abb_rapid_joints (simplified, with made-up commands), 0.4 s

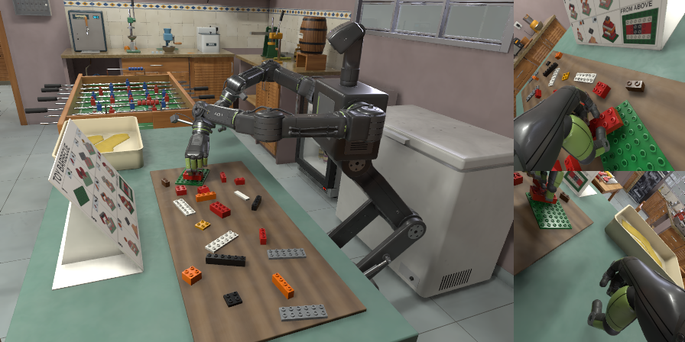R joints 109 63 -107 117 74 -56 41, 487 -226 87, 0 0 -100, 94 34 0, 13, tips 17 27 107, 17 67 108, 6 43 74, -10 40 67, -22 39 60. L joints 90 1 -94 57 62 -109 124, 587 70 41, 0 0 -100, -29 -96 0, 8, tips 17 -31 107, 18 -62 108, 6 -45 63, -10 -43 56, -22 -42 51. Torso joints 349. Base. Camera 606 1221 581, -19 -89 -42, -98 19 4
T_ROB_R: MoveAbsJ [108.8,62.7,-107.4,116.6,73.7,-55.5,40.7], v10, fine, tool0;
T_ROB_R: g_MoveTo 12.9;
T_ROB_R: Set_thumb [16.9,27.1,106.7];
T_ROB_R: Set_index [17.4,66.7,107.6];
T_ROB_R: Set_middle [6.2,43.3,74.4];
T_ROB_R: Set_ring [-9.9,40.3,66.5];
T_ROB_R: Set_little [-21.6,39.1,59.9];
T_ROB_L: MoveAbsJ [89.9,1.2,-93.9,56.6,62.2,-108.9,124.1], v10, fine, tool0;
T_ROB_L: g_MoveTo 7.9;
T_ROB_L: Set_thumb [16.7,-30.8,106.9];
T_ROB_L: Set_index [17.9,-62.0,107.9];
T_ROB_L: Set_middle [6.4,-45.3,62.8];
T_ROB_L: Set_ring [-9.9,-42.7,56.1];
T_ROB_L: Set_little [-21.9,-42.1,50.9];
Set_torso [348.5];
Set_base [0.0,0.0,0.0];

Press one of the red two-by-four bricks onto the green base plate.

T_ROB_R: MoveAbsJ [108.8,62.6,-107.4,116.6,73.7,-55.6,40.8], v10, fine, tool0;
T_ROB_R: g_MoveTo 12.6;
T_ROB_R: Set_thumb [16.9,27.0,106.7];
T_ROB_R: Set_index [16.7,66.6,107.8];
T_ROB_R: Set_middle [5.9,43.6,74.2];
T_ROB_R: Set_ring [-9.9,40.3,66.6];
T_ROB_R: Set_little [-20.8,38.7,59.4];
T_ROB_L: MoveAbsJ [89.5,-3.3,-94.0,48.1,61.6,-107.7,121.9], v100, fine, tool0;
T_ROB_L: g_MoveTo 0.0;
T_ROB_L: Set_thumb [17.8,-40.7,101.9];
T_ROB_L: Set_index [19.8,-52.1,102.8];
T_ROB_L: Set_middle [6.4,-45.4,62.8];
T_ROB_L: Set_ring [-9.9,-42.8,55.8];
T_ROB_L: Set_little [-21.6,-42.1,50.9];
Set_base [-0.1,0.1,0.0];
